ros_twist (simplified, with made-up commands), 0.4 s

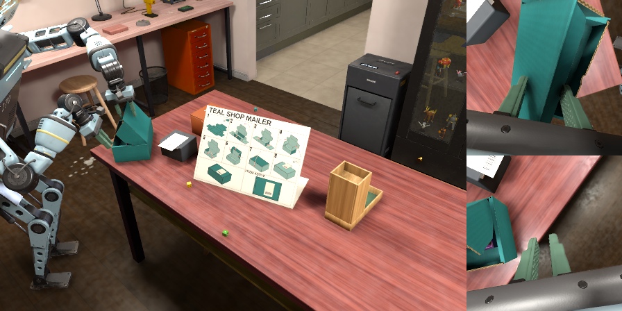R 508 -222 162, 47 -2 -88, -4 -100 1, 16. L 564 -15 169, 13 0 -99, -99 1 -13, 46. Base. Camera 870 -1564 1006, 7 81 -58, 99 -12 -3

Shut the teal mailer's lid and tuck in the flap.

right_twist: {linear: {x: 0.001, y: 0.000, z: -0.001}, angular: {x: 0.01, y: 0.01, z: 0.00}}
right_gripper: {position: 0.016}
left_twist: {linear: {x: -0.026, y: 0.001, z: -0.025}, angular: {x: 0.00, y: -0.30, z: -0.01}}
left_gripper: {position: 0.046}
cmd_vel: {linear: {x: 0.000, y: 0.000}, angular: {z: 0.000}}
